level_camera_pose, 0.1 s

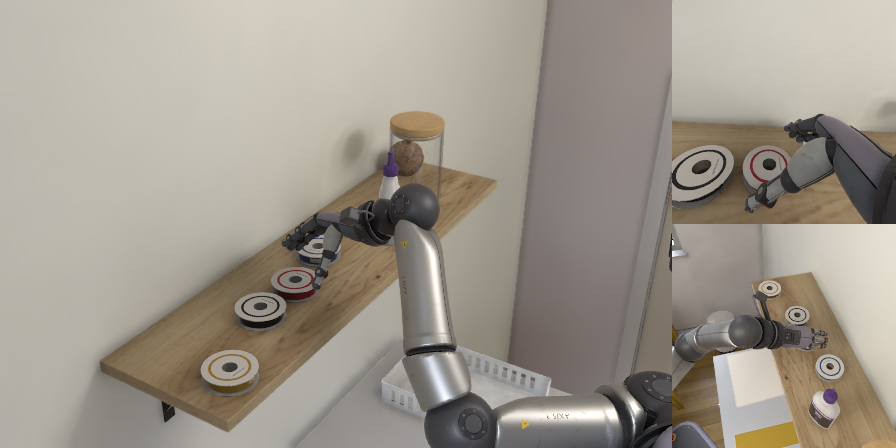R -56 615 1044, -62 77 -17, -42 -15 89, 81, tips 13 -14 102, 18 90 104, 3 91 105, -11 93 101. Camera 663, 0 47 88, 100 1 0
R486654511438577483458485589081t500500500i500500500m500500500r500500500

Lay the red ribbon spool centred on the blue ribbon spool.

R486655511i500500501
